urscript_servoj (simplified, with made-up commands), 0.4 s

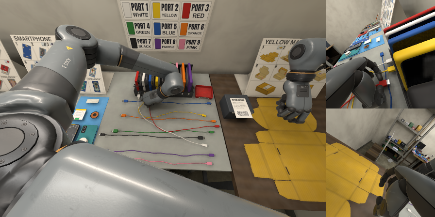R joints 107 68 -128 79 -59 99 5, 485 -345 166, 3 -9 -100, -98 -21 -1, 13, tips 17 26 108, 26 67 109, 6 44 75, -13 40 67. L joints 80 48 -101 90 -101 98 5, 471 215 12, 17 14 -98, 51 -86 -3, 3, tips 17 -33 108, 25 -59 110, 6 -46 63, -14 -44 56. Torso joints 635. Base. Head 18 58. Camera 116 22 575, 51 17 -84, 31 -95 0
right: servoj([1.8641, 1.1857, -2.2376, 1.3854, -1.0236, 1.7307, 0.0798])
right: rq_move(221)
right: set_thumb([0.017, 0.026, 0.108])
right: set_index([0.026, 0.067, 0.109])
right: set_middle([0.006, 0.044, 0.075])
right: set_ring([-0.013, 0.040, 0.067])
left: servoj([1.3922, 0.8298, -1.7602, 1.5672, -1.7608, 1.7162, 0.0816])
left: rq_move(248)
left: set_thumb([0.017, -0.033, 0.108])
left: set_index([0.025, -0.059, 0.110])
left: set_middle([0.006, -0.046, 0.063])
left: set_ring([-0.014, -0.044, 0.056])
set_torso([0.635])
set_base([0.000, 0.000, 0.0000])
set_head([0.3179, 1.0054])

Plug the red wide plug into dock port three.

right: servoj([1.8644, 1.1862, -2.2376, 1.3862, -1.0238, 1.7305, 0.0800])
right: rq_move(220)
right: set_thumb([0.017, 0.026, 0.107])
left: servoj([1.4029, 0.8102, -1.7568, 1.4992, -1.7520, 1.7328, 0.0144])
left: rq_move(255)
left: set_thumb([0.019, -0.042, 0.104])
left: set_index([0.024, -0.050, 0.105])
left: set_ring([-0.014, -0.044, 0.057])
set_base([0.000, 0.000, -0.0004])
set_head([0.3189, 1.0052])
